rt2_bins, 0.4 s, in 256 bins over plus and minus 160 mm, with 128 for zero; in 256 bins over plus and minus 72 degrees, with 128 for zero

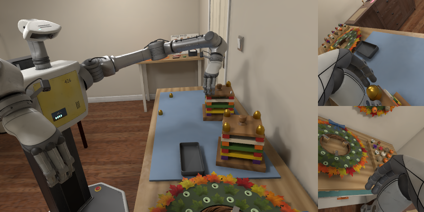R 545 -341 260, 0 0 -100, 98 -17 0, 30, tips 15 28 134, 25 73 135, 7 74 135, -11 74 132. L 668 439 172, 0 0 -100, -3 100 0, 36, tips 14 -25 134, 25 -77 135, 6 -77 135, -12 -77 132. Base. Camera 928 -536 558, -46 79 -42, 88 47 -8

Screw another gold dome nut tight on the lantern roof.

0 128 128 128 128 128 128 181 128 128 128 128 128 128 128 128 128 128 128 128 128 129 128 128 128 205 167 128 128 128 128 128 128 128 128 128 128 128 128 128 128 128
